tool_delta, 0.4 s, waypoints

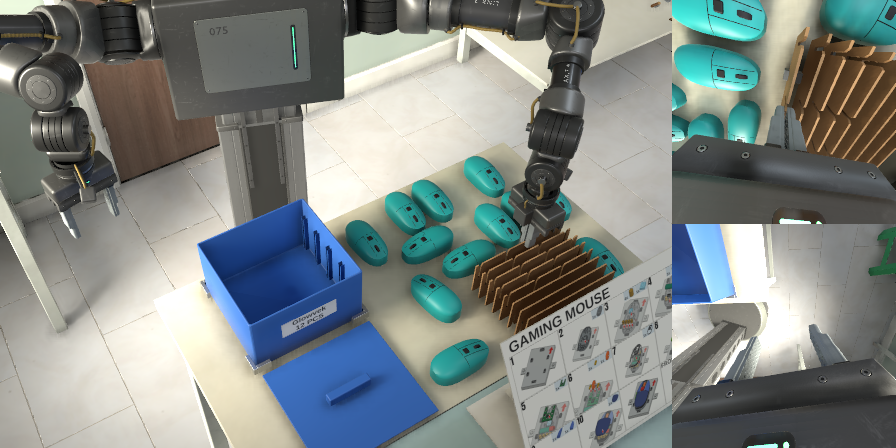R -454 973 925, 0 100 0, -74 0 -67, 68. L 372 1170 1037, -1 100 1, 51 1 -86, 2. Base. Camera 2078, -2 73 68, 100 2 0

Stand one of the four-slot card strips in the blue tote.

R500500500 L496499427500500500503 B500500500
